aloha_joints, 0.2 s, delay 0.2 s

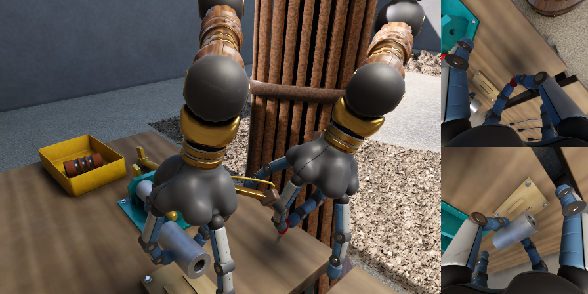R joints -26 20 5 65 -14 -87 51, 655 -72 99, 5 -22 -98, 87 -48 15, 38, tips 0 -29 177, 116 0 177, 1 28 177, -116 0 177. L joints 5 -9 -12 96 19 -76 -27, 505 74 84, 14 -36 -92, -83 46 -31, 10, tips 0 14 177, 115 0 177, 0 -15 178, -116 0 177. Torso joints 699. Base. Camera 984 136 482, -82 -34 -45, -38 92 -1
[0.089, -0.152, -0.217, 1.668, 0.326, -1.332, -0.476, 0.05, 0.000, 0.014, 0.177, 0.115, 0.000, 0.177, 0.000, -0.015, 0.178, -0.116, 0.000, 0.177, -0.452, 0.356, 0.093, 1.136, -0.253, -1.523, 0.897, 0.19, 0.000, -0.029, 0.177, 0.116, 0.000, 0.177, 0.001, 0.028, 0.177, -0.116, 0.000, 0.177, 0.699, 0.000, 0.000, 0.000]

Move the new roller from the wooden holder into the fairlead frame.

[0.089, -0.151, -0.217, 1.667, 0.325, -1.331, -0.475, 0.00, 0.000, -0.016, 0.155, 0.115, 0.000, 0.178, 0.000, 0.033, 0.132, -0.116, 0.000, 0.177, -0.471, 0.134, 0.074, 1.514, -0.290, -1.646, 0.900, 0.12, 0.000, 0.003, 0.157, 0.115, 0.000, 0.177, -0.001, -0.016, 0.145, -0.116, 0.000, 0.177, 0.699, 0.000, 0.000, 0.000]
